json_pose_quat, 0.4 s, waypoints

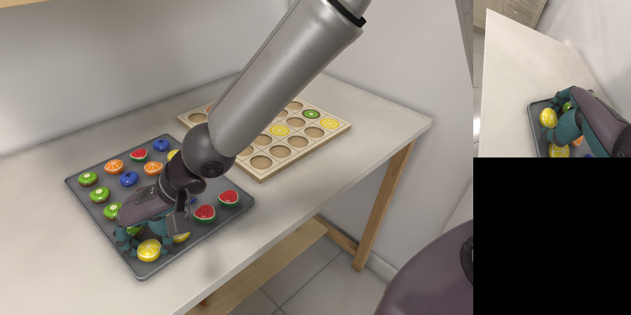R 437 363 769, 0 1 -100, 58 82 0, 35, tips 15 20 124, 24 71 125, 6 70 125, -10 40 62, -21 39 56. Camera 53 424 1256, 66 -41 -62, -53 -85 0
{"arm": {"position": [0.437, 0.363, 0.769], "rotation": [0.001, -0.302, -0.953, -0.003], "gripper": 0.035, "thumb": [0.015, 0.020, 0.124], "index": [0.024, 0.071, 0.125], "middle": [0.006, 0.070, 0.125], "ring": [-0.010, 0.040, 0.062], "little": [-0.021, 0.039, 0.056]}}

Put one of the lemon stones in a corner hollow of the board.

{"arm": {"position": [0.467, 0.340, 0.806], "rotation": [0.000, -0.325, -0.946, -0.003], "gripper": 0.020, "thumb": [0.016, 0.031, 0.122], "index": [0.023, 0.064, 0.124], "middle": [0.006, 0.065, 0.124], "ring": [-0.010, 0.040, 0.058], "little": [-0.020, 0.040, 0.053]}}
